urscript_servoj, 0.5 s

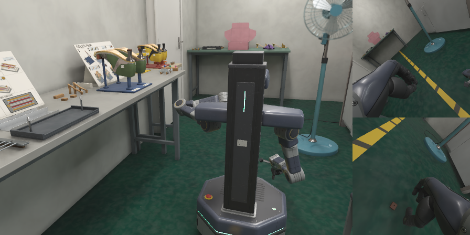R joints 47 17 -71 69 -11 -44 44, 516 -195 105, 1 -2 -100, 98 -19 2, 21, tips 17 22 107, 17 72 107, 6 44 74, -10 40 66, -21 39 60. L joints 50 97 -56 134 68 -89 67, 395 96 609, 29 -10 -95, -91 27 -31, 0, tips 15 -41 123, 24 -50 125, 6 -49 125, -10 -41 60, -22 -40 55. Torso joints 40. Base. Camera -1382 -100 1203, 89 32 -32, 33 -94 -3
servoj([0.8245, 0.2936, -1.2392, 1.1964, -0.1845, -0.7724, 0.7622]) # right
rq_move(200) # right
set_thumb([0.017, 0.022, 0.107]) # right
set_index([0.017, 0.072, 0.107]) # right
set_middle([0.006, 0.044, 0.074]) # right
set_ring([-0.010, 0.040, 0.066]) # right
set_little([-0.021, 0.039, 0.060]) # right
servoj([0.8659, 1.6957, -0.9695, 2.3441, 1.1891, -1.5465, 1.1731]) # left
rq_move(255) # left
set_thumb([0.015, -0.041, 0.123]) # left
set_index([0.024, -0.050, 0.125]) # left
set_middle([0.006, -0.049, 0.125]) # left
set_ring([-0.010, -0.041, 0.060]) # left
set_little([-0.022, -0.040, 0.055]) # left
set_torso([0.040])
set_base([0.000, 0.000, 0.0000])

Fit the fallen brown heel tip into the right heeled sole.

servoj([0.6039, 0.3641, -1.1933, 0.9222, -0.2684, -0.6587, 1.0992]) # right
rq_move(201) # right
set_thumb([0.016, 0.021, 0.107]) # right
set_middle([0.006, 0.043, 0.074]) # right
set_little([-0.021, 0.039, 0.059]) # right
servoj([0.8664, 1.6941, -0.9715, 2.3457, 1.1870, -1.5456, 1.1737]) # left
set_thumb([0.015, -0.044, 0.123]) # left
set_index([0.023, -0.048, 0.125]) # left
set_middle([0.006, -0.048, 0.124]) # left
set_ring([-0.010, -0.042, 0.060]) # left
set_little([-0.021, -0.040, 0.055]) # left
set_base([0.000, 0.000, -0.0003])
